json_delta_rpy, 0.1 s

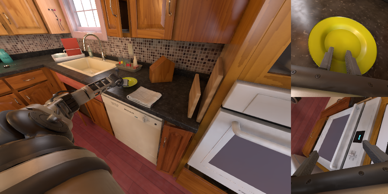R 341 -515 1230, 34 62 -71, 42 57 71, 110. L 552 638 930, 68 43 -59, 54 -84 0, 30. Head 39 36. Camera 108 55 1320, 63 51 -59, 63 -78 0

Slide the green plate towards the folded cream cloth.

{"left": {"position": {"x": -7.5, "y": -0.7, "z": 0.0}}}
